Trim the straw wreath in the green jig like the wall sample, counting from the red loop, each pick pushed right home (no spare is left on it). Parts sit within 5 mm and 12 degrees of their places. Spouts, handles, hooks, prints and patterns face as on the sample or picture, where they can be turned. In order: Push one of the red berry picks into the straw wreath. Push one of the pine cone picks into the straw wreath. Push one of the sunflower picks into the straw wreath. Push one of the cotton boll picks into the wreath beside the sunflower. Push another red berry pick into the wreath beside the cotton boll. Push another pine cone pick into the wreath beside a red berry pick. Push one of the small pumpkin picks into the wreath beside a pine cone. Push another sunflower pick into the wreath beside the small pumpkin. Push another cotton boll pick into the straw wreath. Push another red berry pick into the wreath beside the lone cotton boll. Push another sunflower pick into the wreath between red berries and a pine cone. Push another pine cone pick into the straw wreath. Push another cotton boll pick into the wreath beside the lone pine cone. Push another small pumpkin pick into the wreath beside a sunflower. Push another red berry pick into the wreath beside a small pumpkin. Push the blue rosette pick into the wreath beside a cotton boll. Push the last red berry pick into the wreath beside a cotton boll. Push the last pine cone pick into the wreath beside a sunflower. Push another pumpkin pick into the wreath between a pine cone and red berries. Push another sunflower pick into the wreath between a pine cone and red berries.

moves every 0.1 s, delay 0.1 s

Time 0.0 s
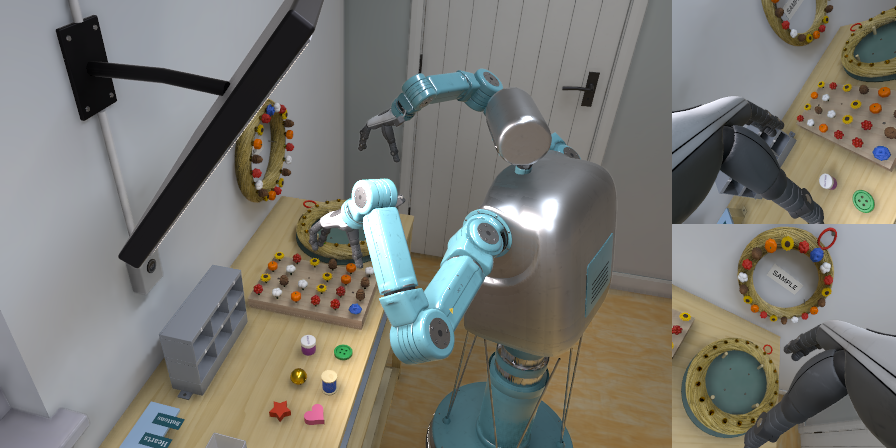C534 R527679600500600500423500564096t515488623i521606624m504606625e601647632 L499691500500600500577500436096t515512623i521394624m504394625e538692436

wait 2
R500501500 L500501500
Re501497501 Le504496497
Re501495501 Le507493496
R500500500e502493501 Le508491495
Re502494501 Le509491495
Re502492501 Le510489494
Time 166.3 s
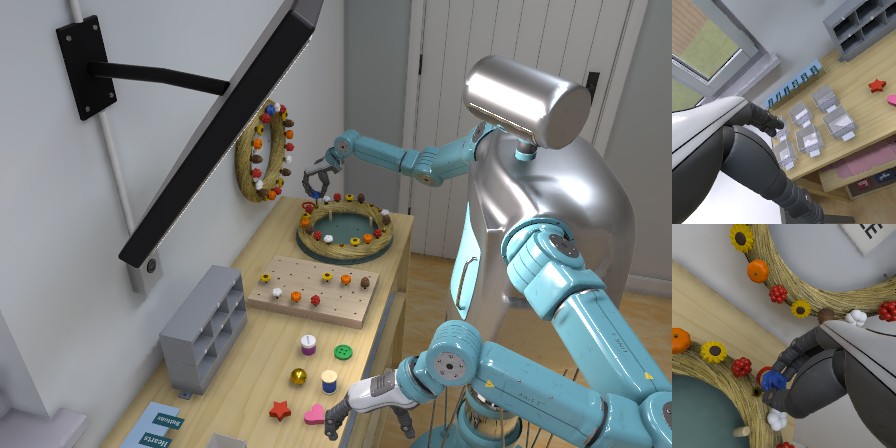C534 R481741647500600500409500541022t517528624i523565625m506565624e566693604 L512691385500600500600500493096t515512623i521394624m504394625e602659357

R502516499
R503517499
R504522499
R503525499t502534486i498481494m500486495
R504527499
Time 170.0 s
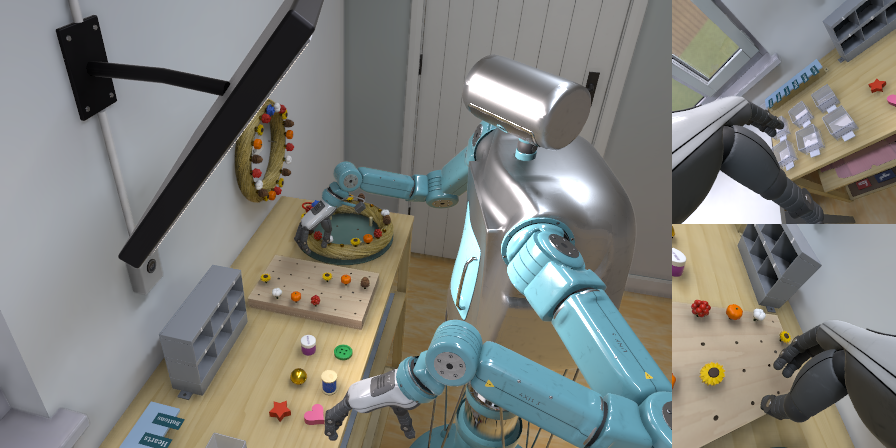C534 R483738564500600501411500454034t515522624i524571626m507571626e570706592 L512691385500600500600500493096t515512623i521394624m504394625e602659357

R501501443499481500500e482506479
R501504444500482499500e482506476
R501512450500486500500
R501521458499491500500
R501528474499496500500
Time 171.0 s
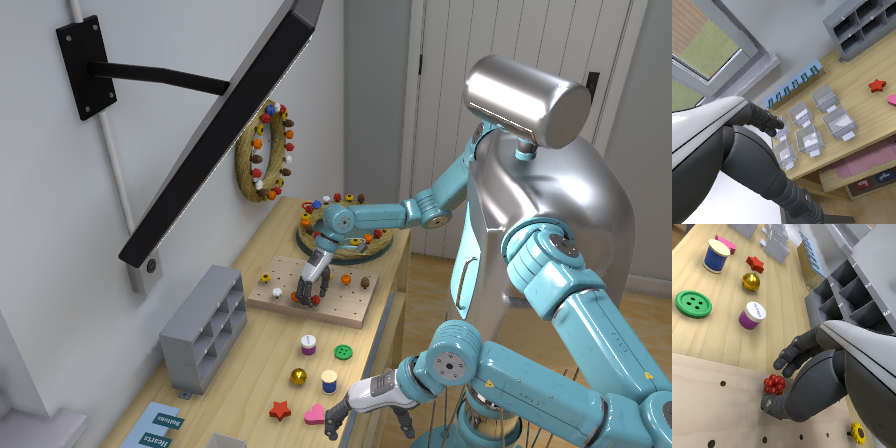C534 R483753531500600500430500429034t515522624i524571626m507571626e564712577 L512691385500600500600500493096t515512623i521394624m504394625e602659357

hold
hold
R500499501t500505500i500494500m500494500
R500498502
Rt500505500i500494500m500494500
Rt500505500i500494500m500494500
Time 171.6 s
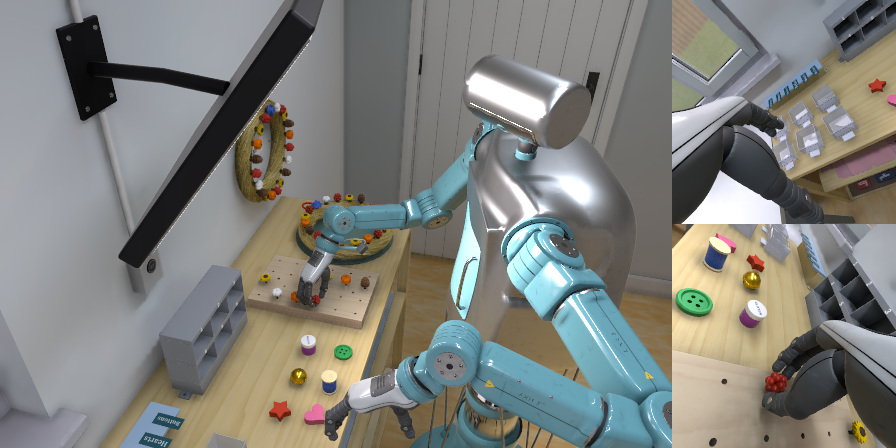C534 R483752531500600500430500429024t515526624i524566626m507566626e564711577 L512691385500600500600500493096t515512623i521394624m504394625e602659357

Rt500504500i500494500m500494500
Rt500501499i500498499m500499499
R500501500t501514496i499494498m499494497
Rt503527490i498488495m499489494
Rt504535486i497483494m499484493
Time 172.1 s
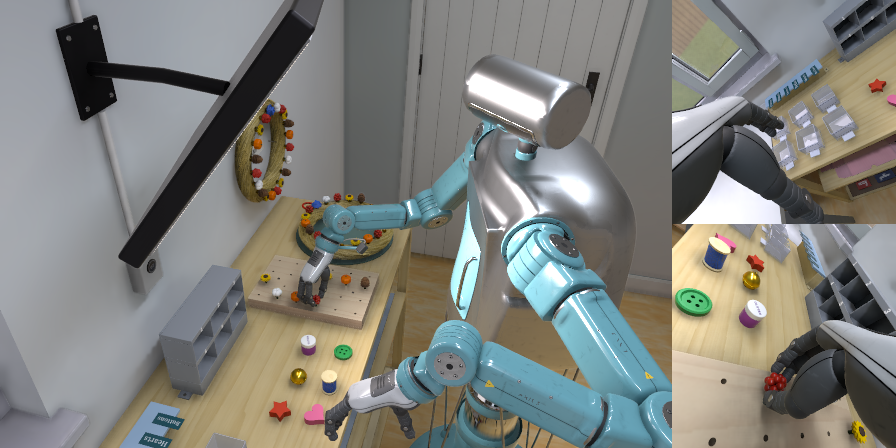C534 R483753531500600500430500429019t516529624i524563625m506563625e564711577 L512691385500600500600500493096t515512623i521394624m504394625e602659357

Rt503532486i497483493
Rt503532487i497482494m499484493
R500497500i497482493
R500486500
R501474502
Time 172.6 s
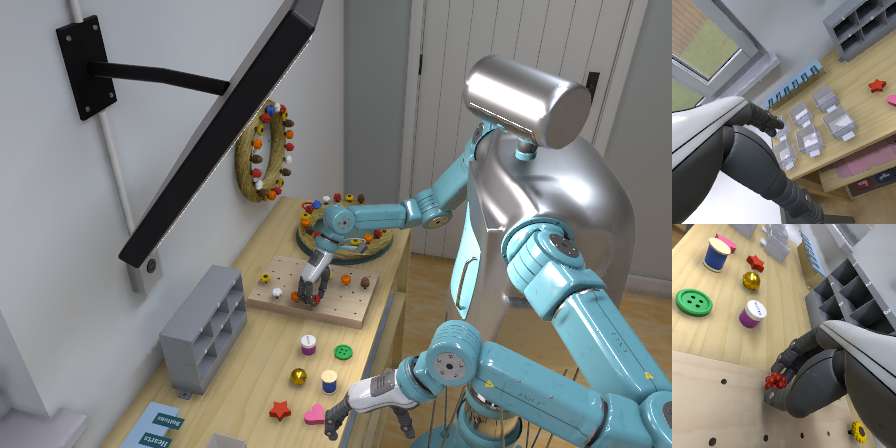C534 R483750531500600500430500429017t516530624i523563625m506562625e564711578 L512691385500600500600500493096t515512623i521394624m504394625e602659357

R505465511500501500500
R510462522500502500500
R516470536500504499500
R521482546500506499500
R523492551500507500500e533493530
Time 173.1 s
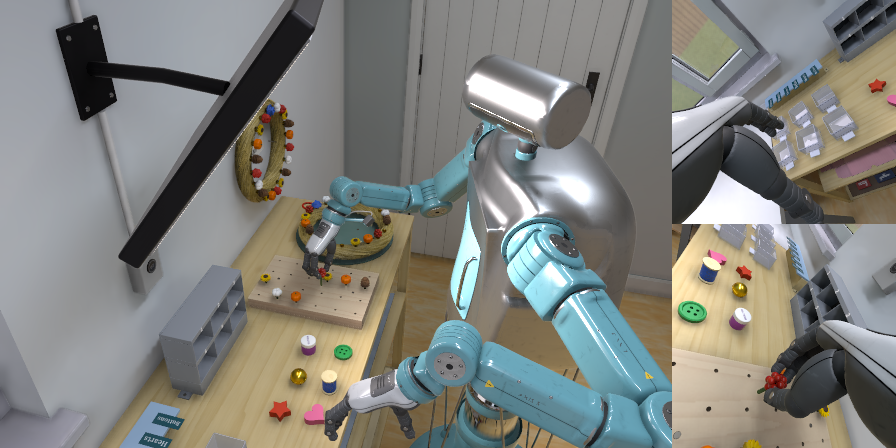C534 R490735545500600500426500433017t516530624i523563625m506562625e569707589 L512691385500600500600500493096t515512623i521394624m504394625e602659357

R524497552500507500500e536493527
R524499552500507499500
R523500552500507499500
R523500553500507500500
R523501553501508500500
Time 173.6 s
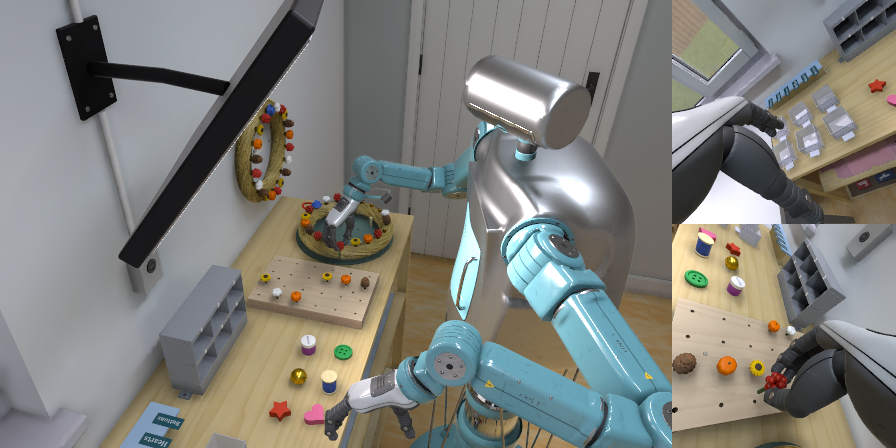C534 R502734573500600499418499443017t516530624i523563625m506562625e589701603 L512691385500600500600500493096t515512623i521394624m504394625e602659357

R524500552501508500500e534486513
R523500552500507500500t502532486e532488509
R523501552500507499500e529488506
R523501553501507499500e525489504
R524500552501508500500
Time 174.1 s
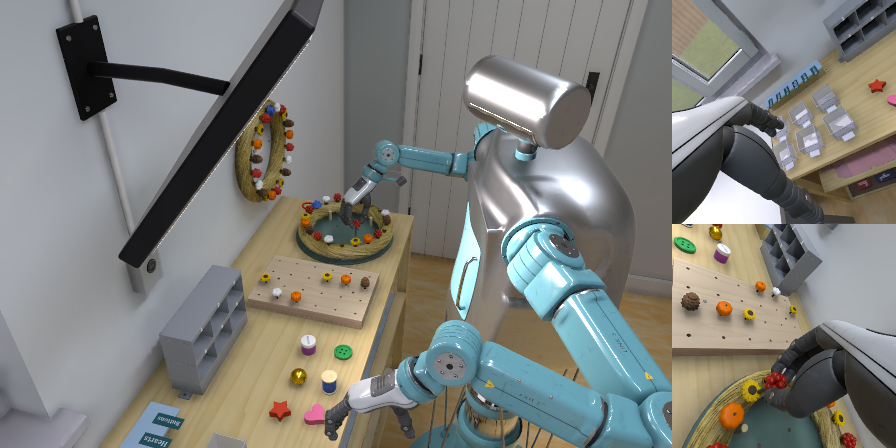C534 R514734600500600500411500455017t516530624i523563625m506562625e605694608 L512691385500600500600500493096t515512623i521394624m504394625e602659357

R524500552500508500500
R523500552500507499500
R523501552501507499500
R522501550501506499500
R521502547500505500500
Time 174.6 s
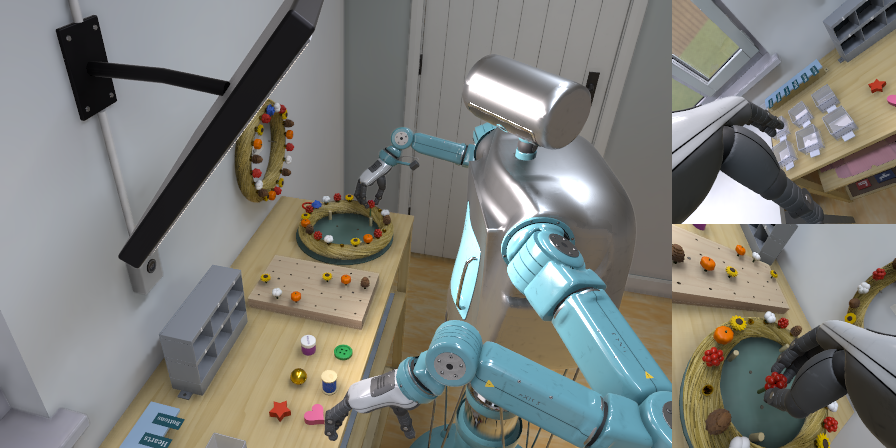C534 R528734630500600500406500467017t516530624i523563625m506562625e612691608 L512691385500600500600500493096t515512623i521394624m504394625e602659357

R517503540500503500500
R514505531
R509506519501501499500
R505506510t501532486m500485493
R502504504
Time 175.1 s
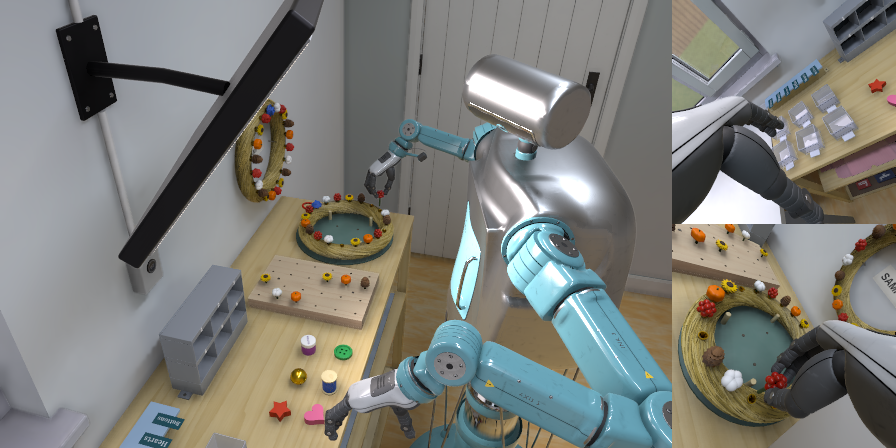C534 R533737641500600500405500470017t515530624i523563625m506562625e612689610 L512691385500600500600500493096t515512623i521394624m504394625e602659357

hold
hold
hold
R499504500
R499508500
R500511499
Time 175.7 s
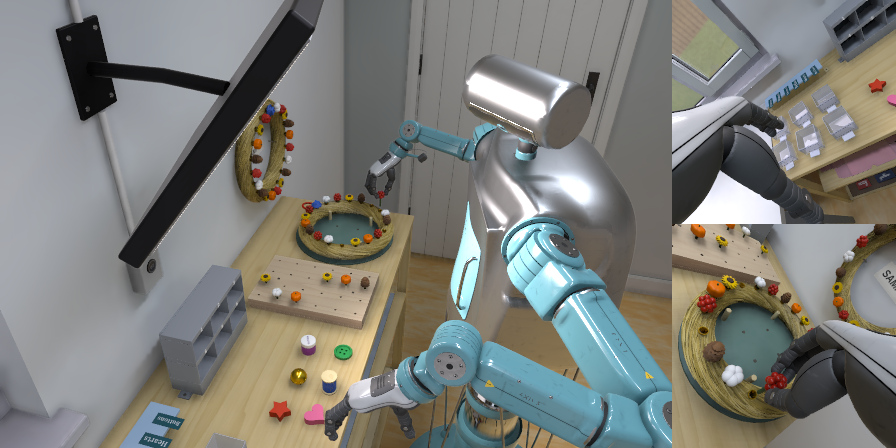C534 R533738642500600500405500470017t515530624i523563625m506562625e611690609 L512691385500600500600500493096t515512623i521394624m504394625e602659357

R501512499
R501514500500500501500
R501514500
R503515499
R504520499
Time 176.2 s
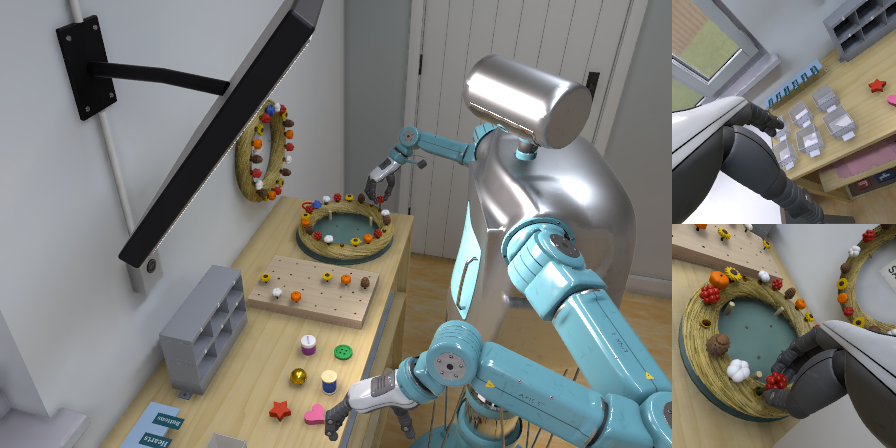C534 R533742642499600501405499470017t515530624i523562625m506562625e611692608 L512691385500600500600500493096t515512623i521394624m504394625e602659357

R503523499t505532487i498483494
R503524499
R503525500
R504525500
R504526499
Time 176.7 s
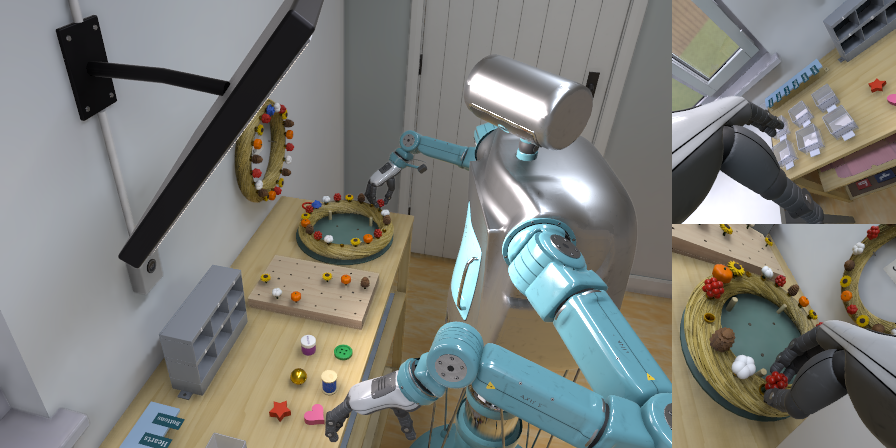C534 R533747642498600501405499470017t516529624i525562625m507561624e610693607 L512691385500600500600500493096t515512623i521394624m504394625e602659357

R504525498
R504521499
R504517499
hold
hold
R502509500t501517495i498492498m499492498
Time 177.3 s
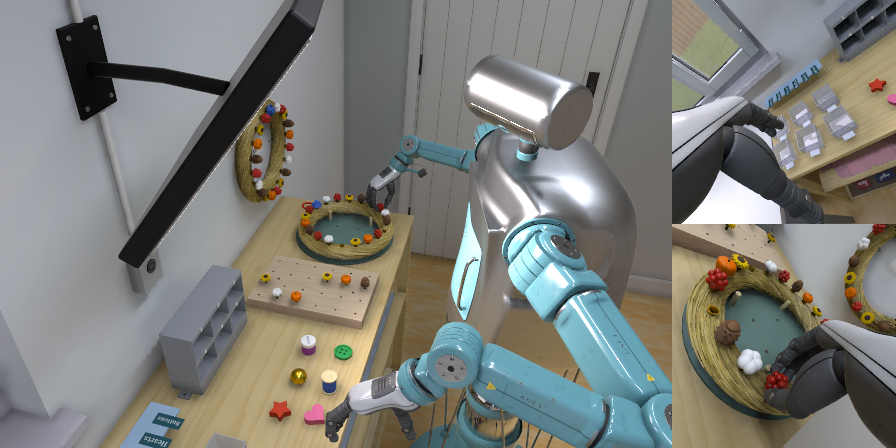C534 R533749642498600501405498470017t516529624i525561625m507561624e609694607 L512691384500600500600500493096t515512623i521394624m504394625e602659357

R499503500t499500500i500499500m500499500
R499501500t500499500i500501500m500501500
R500501500t500499500i500502500m500502500
R500500500t500500499i500502500m500502500
R500497500t500499500i500503500m500503500
R500487500t500497500i500504500m500504500
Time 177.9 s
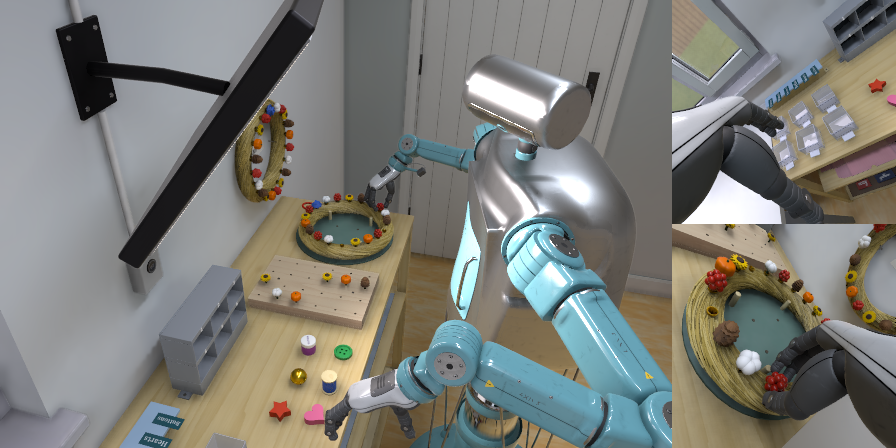C534 R533749642500600500405500470023t516526624i525564625m506564624e609694607 L512691385500600500600500493096t515512623i521394624m504394625e602659357

R500477497i500503500m500503500
R497477481500497500500t500499500i500502500
R494484463500493500500i499502500m500501500
R492492452500487500500m500502501
R491498450500483500500
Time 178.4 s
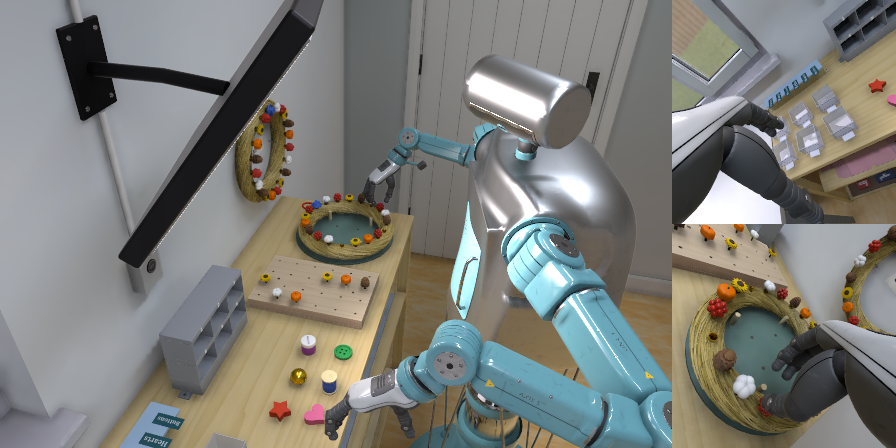C534 R532740632500600500407500463029t515524624i524568625m506567624e614692607 L512691385500600500600500493096t515512623i521394624m504394625e602659357

R491500449500481500500
R491501449499481500500
R491500449499481500500
R491500450499481500500
R492500450500481500500
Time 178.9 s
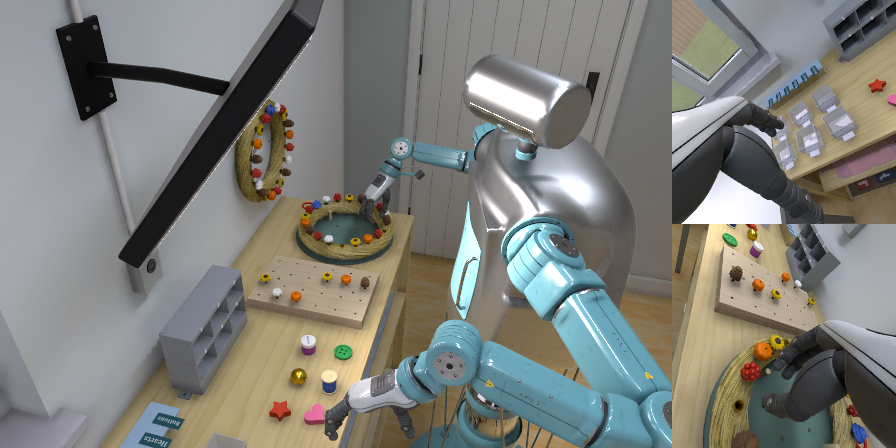C534 R527740605500600501425500434030t515524624i524569625m506569625e611694606 L512691385500600500600500493096t515512623i521394624m504394625e602659357

R492500450500481500500
R492500450499481500500
R491500450499482500500
R491500450499482500500
R491500450500481500500
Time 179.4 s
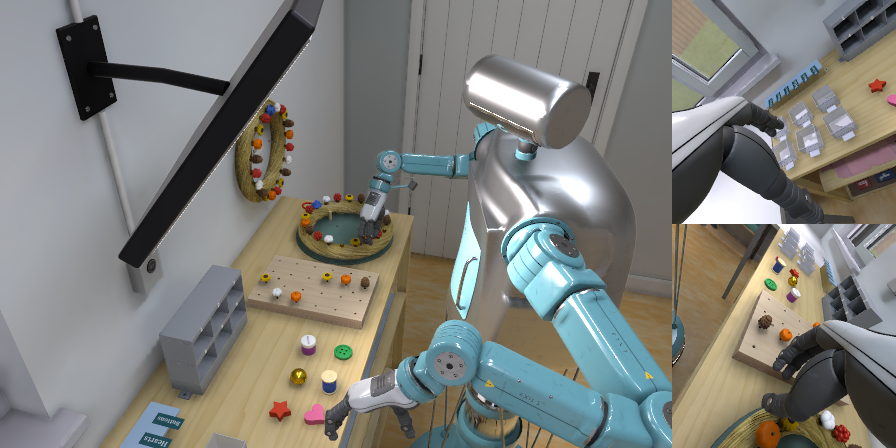C534 R522740579500600501451500413030t515524624i524569625m506569625e600696607 L512691385500600500600500493096t515512623i521394624m504394625e602659357

R491500450499481500500
R492502451499482500500
R492509454499486500500
R493517460500491500500
R496524475500495500500e490516481
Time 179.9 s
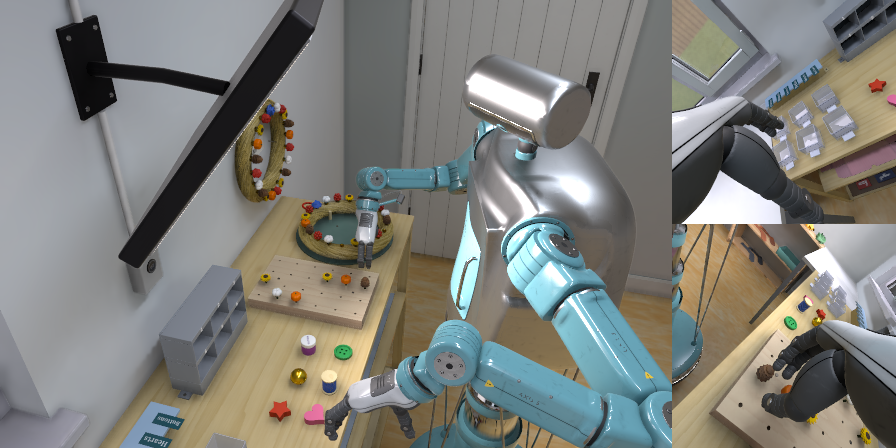C534 R518743552500600500480500402030t515524624i524569625m506569625e585703600 L512691385500600500600500493096t515512623i521394624m504394625e602659357

R499526491
R500522499
R500514500
R500507500
hold
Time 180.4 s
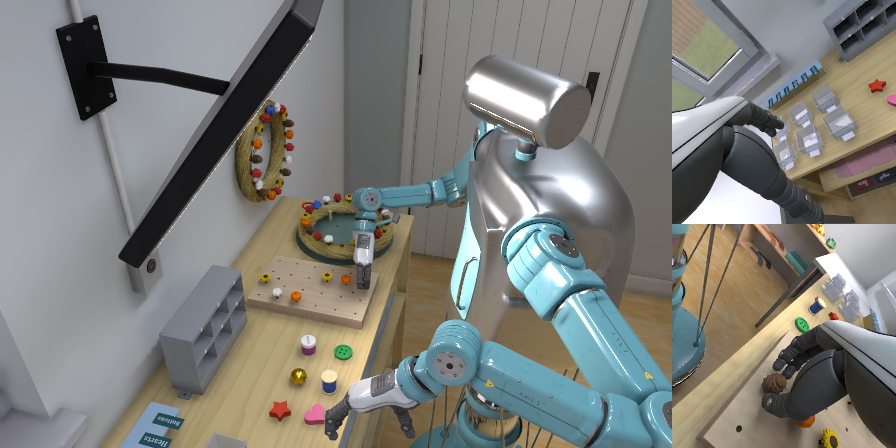C534 R517753549500600500482500402030t515524624i524569625m506569625e585707596 L512691385500600500600500493096t515512623i521394624m504394625e602659357

hold
hold
R500499501t500504500i500495500m500495500
R500498501
Rt500504500i500495500m500495500
Rt500503500i500495500m500495500
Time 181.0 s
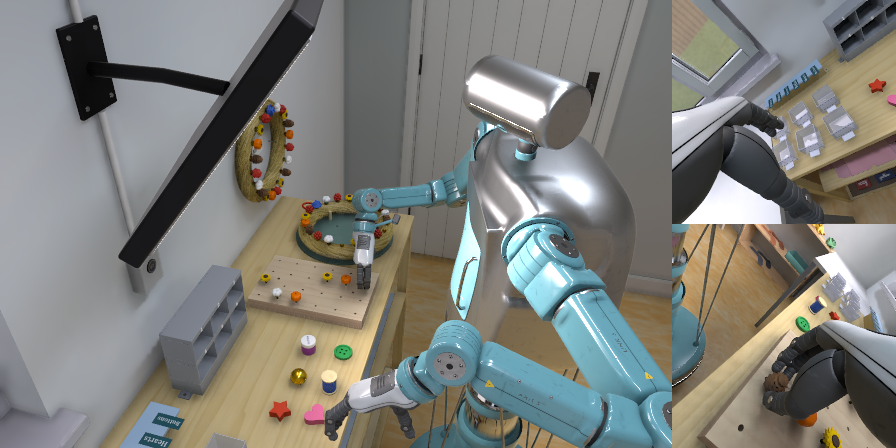C534 R517752549500600500482500402022t516527624i524565625m506564625e585706596 L512691385500600500600500493096t515512623i521394624m504394625e602659357

Rt500499500i500499500m500499500
Rt501511497i499494498m500495497
Rt502524492i498489496m499489495
Rt503533487i497484494m499485493
hold
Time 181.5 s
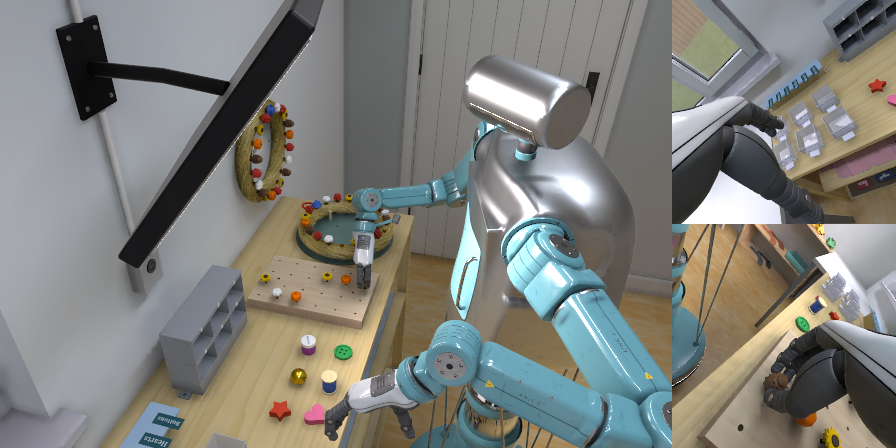C534 R517752549500600500482500402017t516530624i524563625m506562625e585706596 L512691385500600500600500493096t515512623i521394624m504394625e602659357

Rt503531487i497483494m500484493
hold
R500497499
R500487499
R500475501500501500500
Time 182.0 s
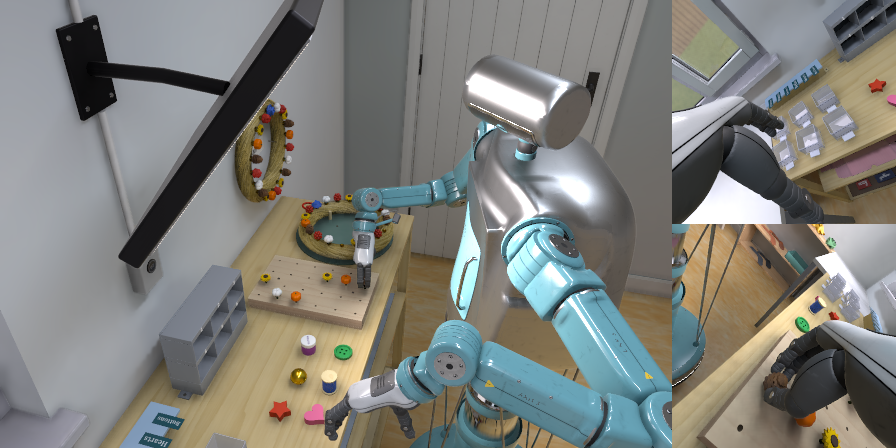C534 R517750549500600500482500402017t516530624i524562625m507562625e585706597 L512691385500600500600500493096t515512623i521394624m504394625e602659357

R498464508499505500500
R494459517499509500500
R488469532500513499500
R483483545500516499500e504489512
R481494552500518500500
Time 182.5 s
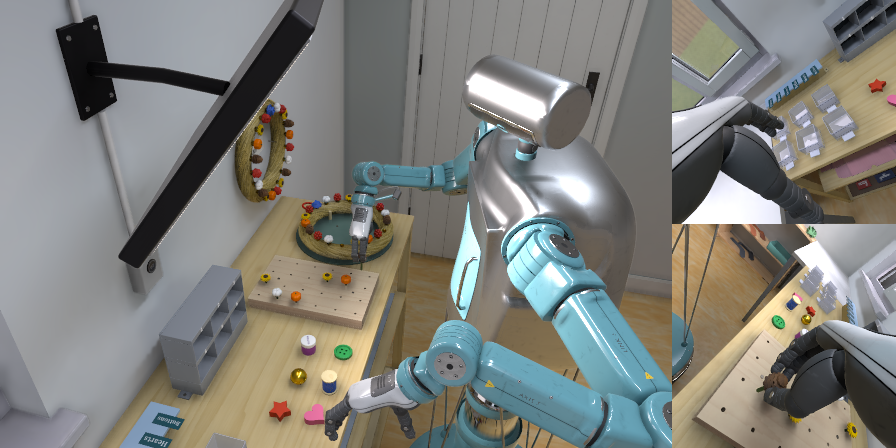C534 R513734562500600500464500407017t516530624i524562625m507562625e585700604 L512691385500600500600500493096t515512623i521394624m504394625e602659357

R481498553500518500500
R481500552501517500500
R482501548501515500500
R485503539500511501500
R489505530500506501500
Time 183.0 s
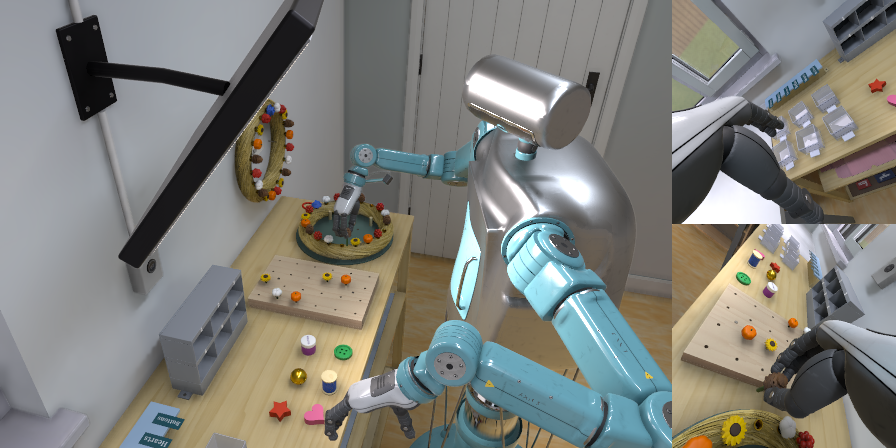C534 R503734587500600499440499420017t516530624i524562625m507562625e585696607 L512691385500600500600500493096t515512623i521394624m504394625e602659357

R494507519501503500500
R496507510
R498504504
hold
hold
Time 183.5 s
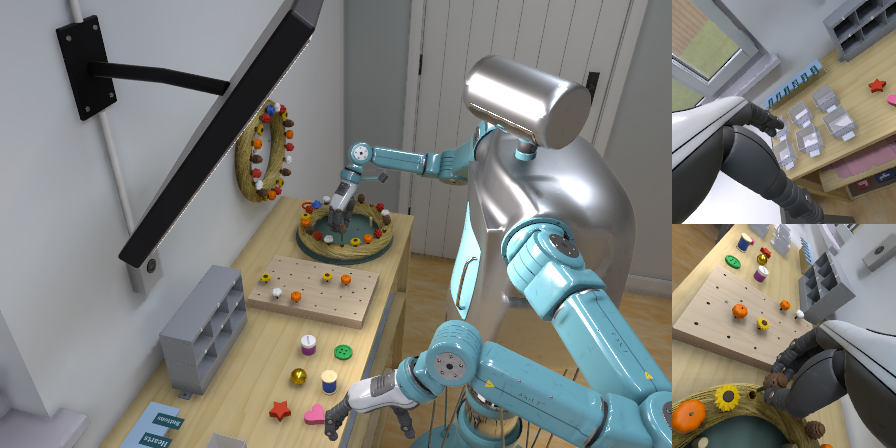C534 R501737593500600500438500422017t516530624i524562625m507562625e584695607 L512691385500600500600500493096t515512623i521394624m504394625e602659357

hold
R500504499501500501500
R500508499502500501500
R501511499502500501500
R501513500
R501515501
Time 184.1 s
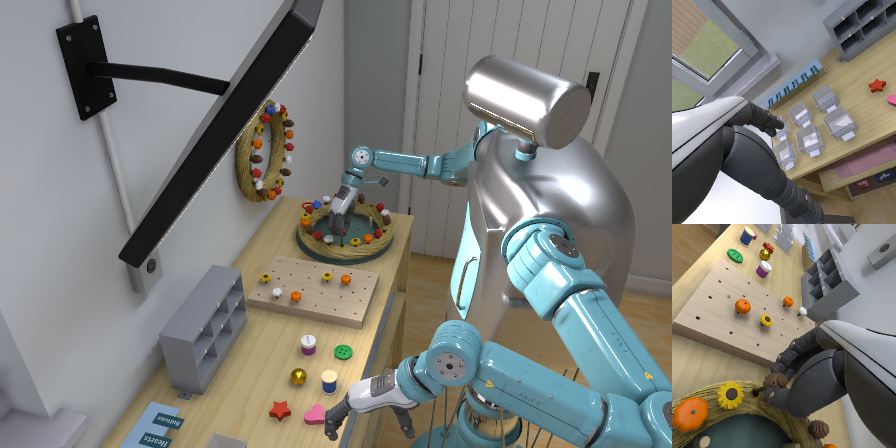C534 R502741592499600502438501422017t516530624i524562625m507562625e585697606 L512691385500600500600500493096t515512623i521394624m504394625e602659357

R501515501
R502516500
R503521500
R503522500
R503523500
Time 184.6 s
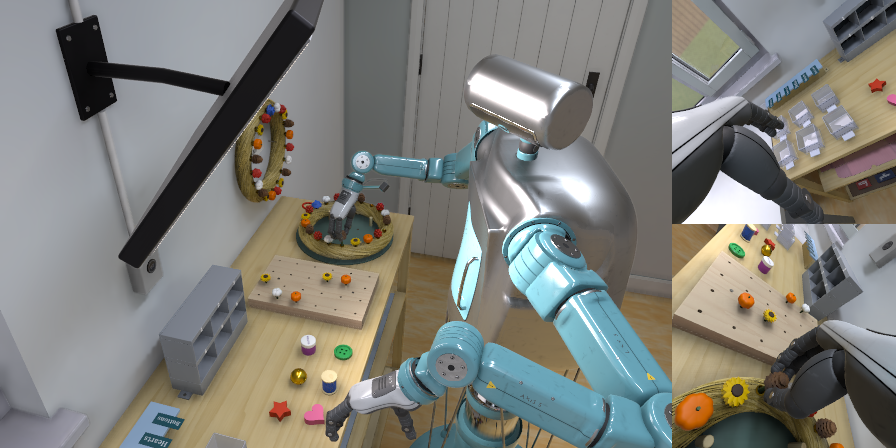C534 R502744592497600503438500422017t516530624i524562625m507562625e585698605 L512691385500600500600500493096t515512623i521394624m504394625e602659357

R502524500
R502525500
R503524501
R503523500
R503520500
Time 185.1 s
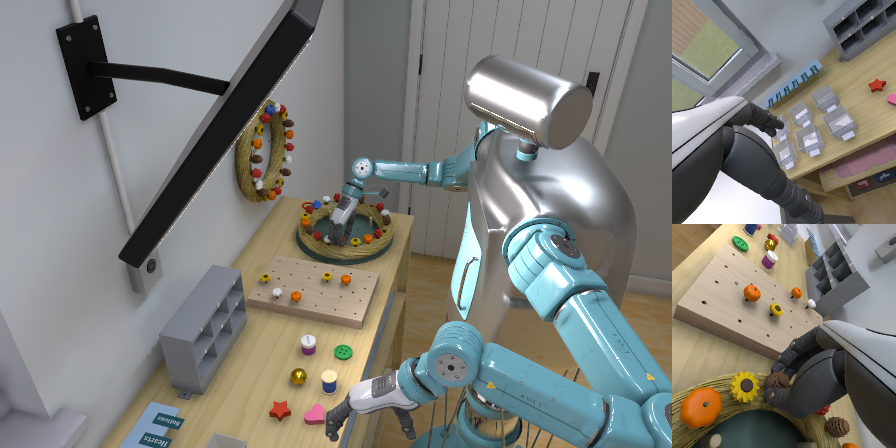C534 R502749593497600502438500422017t516530624i524562625m507561624e585699604 L512691385500600500600500493096t515512623i521394624m504394625e602659357

hold
hold
R502510500t502525491i498488496m499489496
R500503500t501509498i499496499m500496499
R500501500t500499500i500501500m500501500
R500501500t500499500i500501500
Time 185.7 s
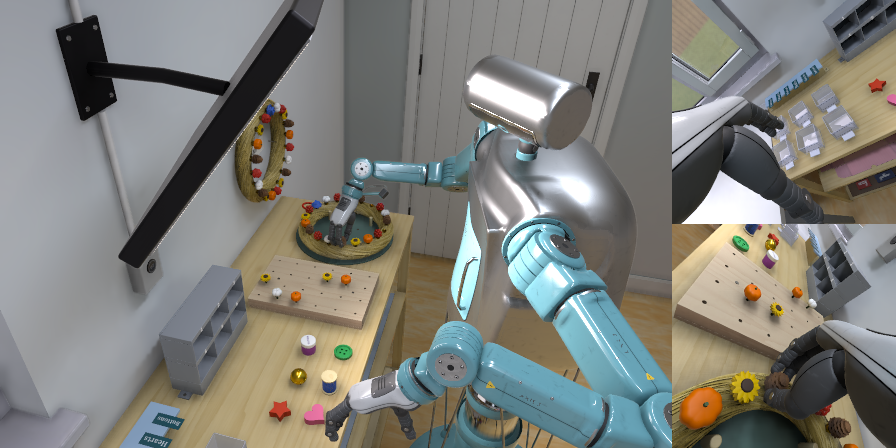C534 R501749592498600503438501422019t516528624i524562625m507562624e585699604 L512691385500600500600500493096t515512623i521394624m504394625e602659357

R501501500t500499500i500502500m500502500
R500498500t500498500i500502500m500502500
R500487500t500495500i500506500m500506500
R500475497500499500500m500507500
R501469484500498500500t499498500
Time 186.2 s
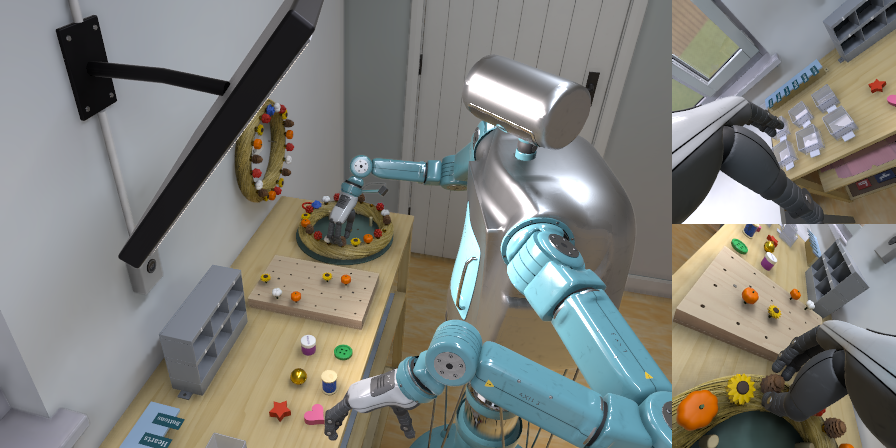C534 R502744592499600503438501421030t516523624i524569625m507568624e585698606 L512691385500600500600500493096t515512623i521394624m504394625e602659357

R502470469499496500500m500502501
R504481455499494499500i500501500e495506494
R504493446499493499500
R503500442499493499500
R503503444499494499500
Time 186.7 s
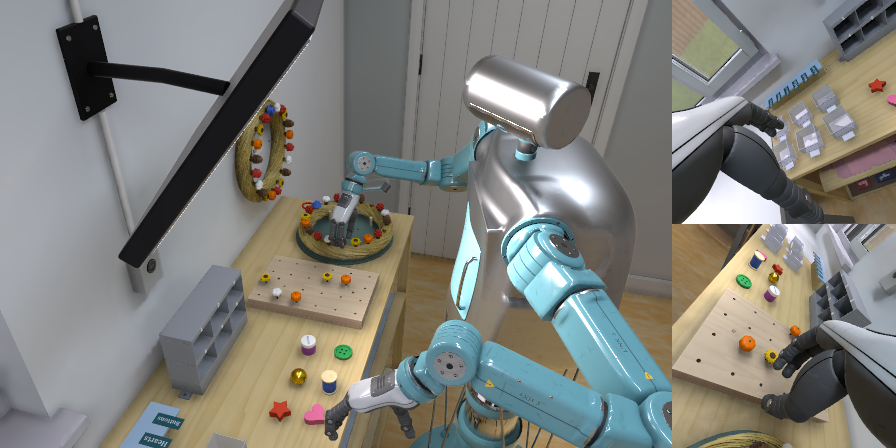C534 R503736569499600502446501416032t515523624i524570625m507570625e582700603 L512691385500600500600500493096t515512623i521394624m504394625e602659357

R503515452498494499500
R503528463498495500500
R502534480499497500500
R501532493
R500524499
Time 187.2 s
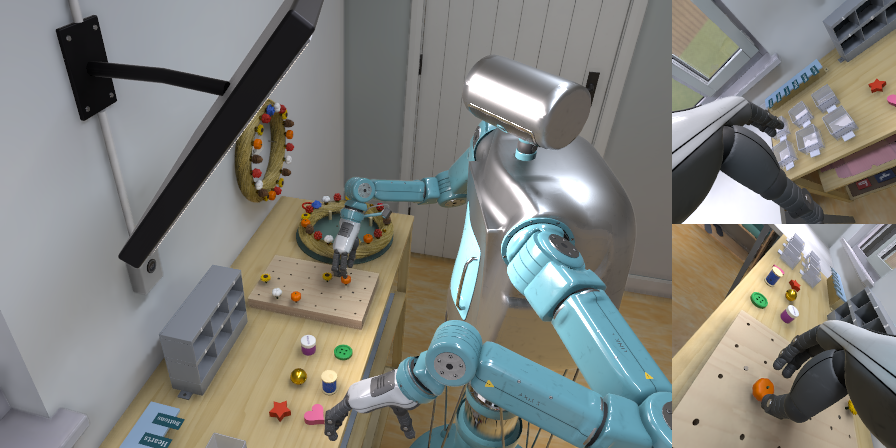C534 R504748553500600500452500412032t515523624i524570625m507570625e581707595 L512691385500600500600500493096t515512623i521394624m504394625e602659357

R500515500
R500507501
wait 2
R500500500
hold
Rt500504500i500496500m499495500
R500499500
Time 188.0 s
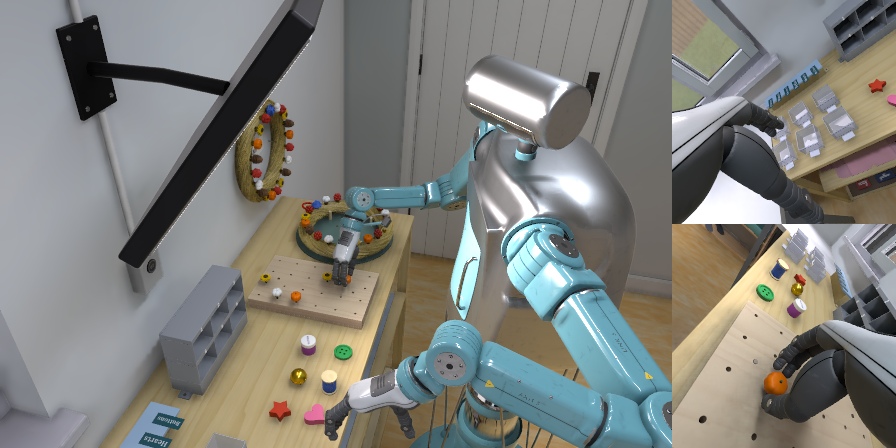C534 R504752553500600500452500412032t515523624i524570625m507570625e581708594 L512691385500600500600500493096t515512623i521394624m504394625e602659357

Rt500504500i500496500m500495500
Rt500503500i500495500m500495500
Rt500500501m500497500
Rt500498500i500495500m500500499
R499501500t500506498i499498499m500496498
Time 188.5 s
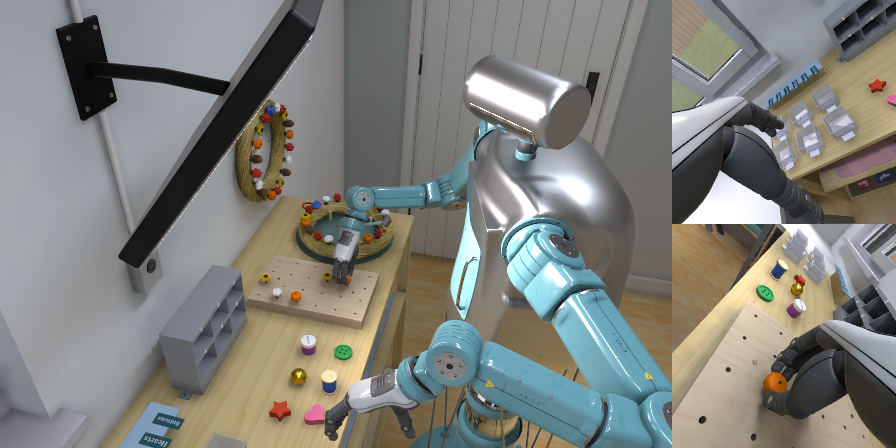C534 R504752553500600500452500412024t515525625i524564625m506564626e581708594 L512691385500600500600500493096t515512623i521394624m504394625e602659357

Rt502520494i498493497m500490496
R500500500t502526491i498490496m499487495
hold
R500492500t502523493
R500480500
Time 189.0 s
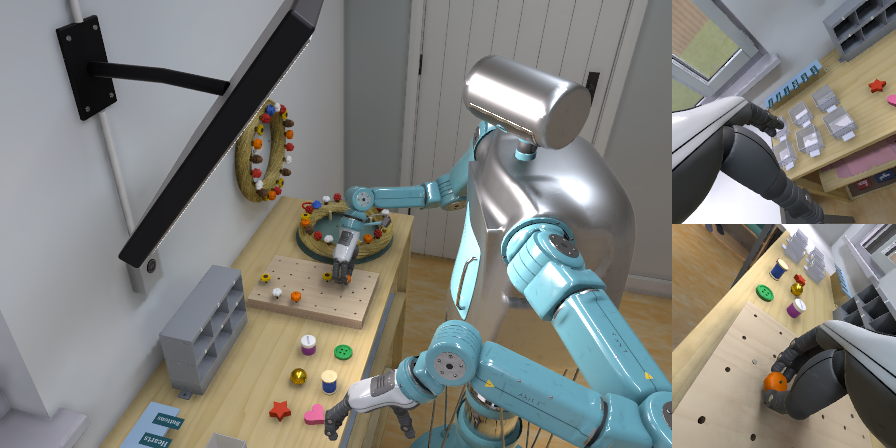C534 R504752553500600500452500412019t515529623i524563625m506563625e581707594 L512691385500600500600500493096t515512623i521394624m504394625e602659357

R501469507e499494508
R504461518500502500500
R508465532500505500500
R511476545500507500500t502526490i498488496m500487494
R513488553500508500500t503529489i498486496m500485494
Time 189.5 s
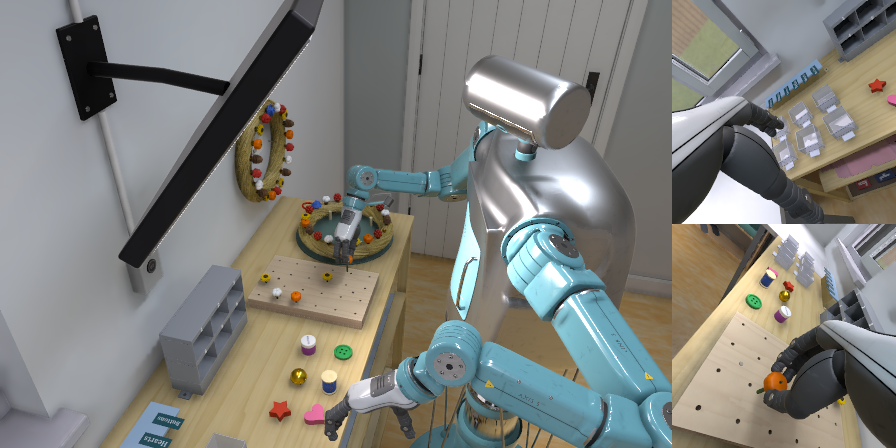C534 R506736562500600500448500415019t515529624i524563625m506563625e585701603 L512691385500600500600500493096t515512623i521394624m504394625e602659357

R513495556500509500500t502528490i498487496m500486494
R513499557500509499500t502529489i497486495m500485493e525487512
R513500557500509499500t502522492i498490496m499488495
R513501557500509500500t502524492i498489496m499487495
R513501557501509500500t503527490i498487496m499486494
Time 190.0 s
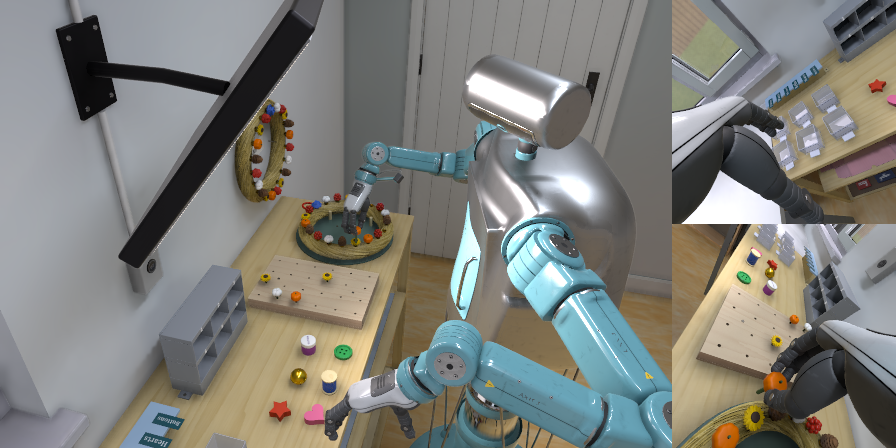C534 R513733592500600499435499424019t515529624i524563625m506563625e597694609 L512691385500600500600500493096t515512623i521394624m504394625e602659357

R514500557501509500500t503530488i498485495m500484493
R513500557501509499500t503532487i497484494m500483492
R513500556501509499500m499483492
R513500556501509500500
R513500555500509500500
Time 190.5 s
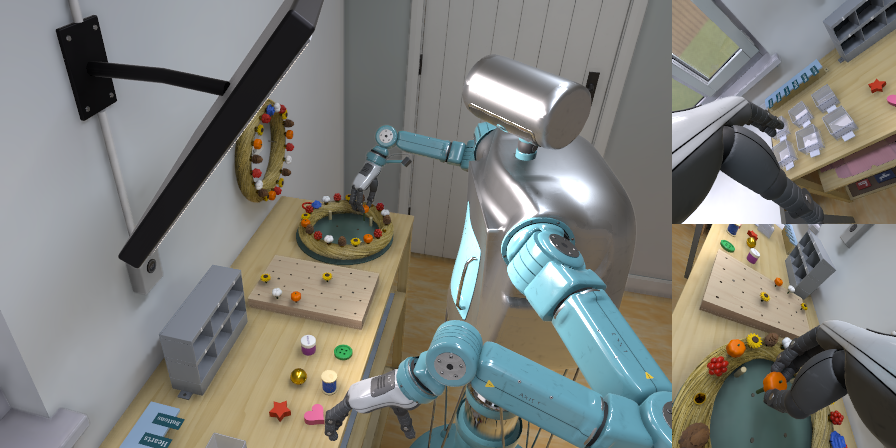C534 R520734622500600500423500436019t515529624i524563625m506563625e601689613 L512691385500600500600500493096t515512623i521394624m504394625e602659357

R513502553500508500500
R511503547501506500500
R508504539
R506505528501502499500
R504506517
